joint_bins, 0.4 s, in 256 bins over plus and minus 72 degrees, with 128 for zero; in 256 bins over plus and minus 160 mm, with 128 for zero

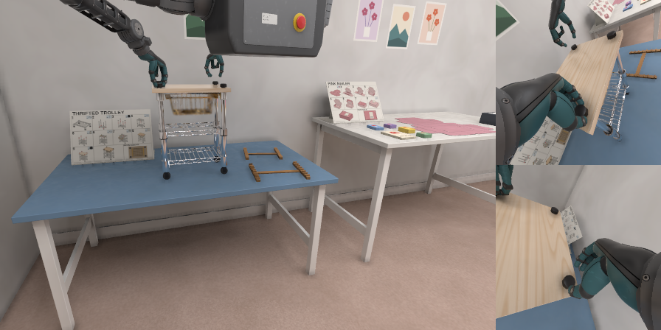R joints 96 47 -102 99 81 -46 20, 596 -138 475, 0 -1 -100, 79 61 -1, 41, tips 15 19 124, 24 75 125, 6 75 125, -10 40 66. L joints 108 60 -122 113 102 -34 -16, 496 179 441, 0 -1 -100, -50 86 -1, 22, tips 16 -27 124, 24 -65 126, 5 -65 125, -10 -43 56. Torso joints 451. Base. Camera -744 534 529, 78 -52 -34, -54 -84 2

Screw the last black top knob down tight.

128 128 128 128 128 128 128 109 128 128 128 128 128 128 128 128 128 128 128 128 126 128 131 126 135 125 117 19 127 129 128 128 128 128 128 128 128 128 128 128 128 128 128 128
